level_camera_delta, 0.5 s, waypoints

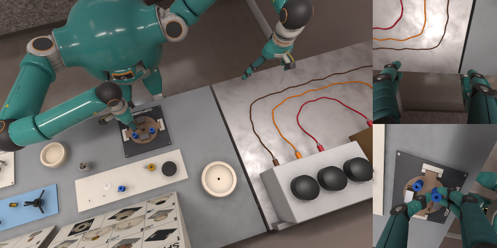R -237 773 305, -1 100 0, -60 -1 80, 9, tips 0 -13 145, 12 13 146, -12 13 146. L 258 633 442, 0 100 0, -96 0 -29, 126, tips 0 75 145, 12 -74 147, -12 -74 147. Base. Camera 840, -3 93 36, 100 3 0

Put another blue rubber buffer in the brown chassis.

R501511500503500503491t500512495i500489496m500490496 B500500500
